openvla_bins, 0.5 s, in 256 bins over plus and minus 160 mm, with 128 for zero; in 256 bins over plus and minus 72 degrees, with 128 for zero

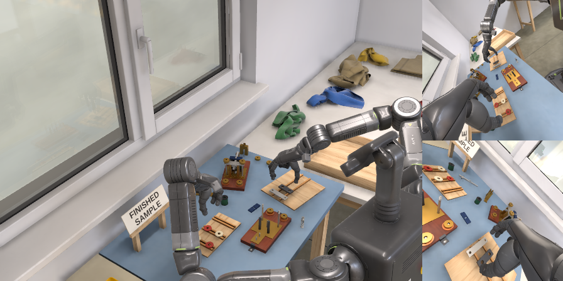R 277 141 1737, 3 84 55, -93 -19 33, 70, tips 15 4 125, 23 89 126, 6 89 125, -10 40 66, -22 39 60. L -3 197 1387, 4 84 54, -55 47 -69, 39, tips 15 -20 125, 24 -74 125, 7 -74 126, -10 -40 66, -22 -39 59. Base. Camera 1167, -4 -84 -54

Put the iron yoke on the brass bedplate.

137 127 149 130 158 147 186 128 128 128 128 128 128 128 128 128 128 128 128 128 128 128 128 128 128 128 128 128 104 128 128 128 128 128 128 128 128 128 128 128 128 128 128 128 128 128 128
